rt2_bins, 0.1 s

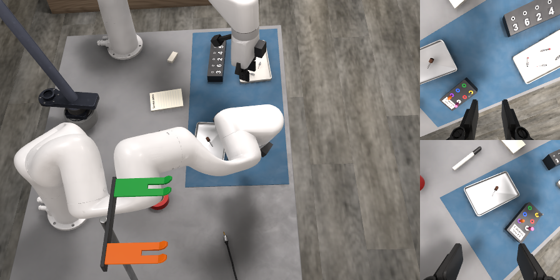R 541 -153 133, -30 31 -90, 43 89 16, 78. L 527 107 164, 1 -1 -100, 31 95 0, 36. Camera 697 -1005 1376, -16 57 -81, 98 16 -9

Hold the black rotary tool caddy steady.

0 134 134 121 136 141 114 32 133 115 121 128 128 117 196
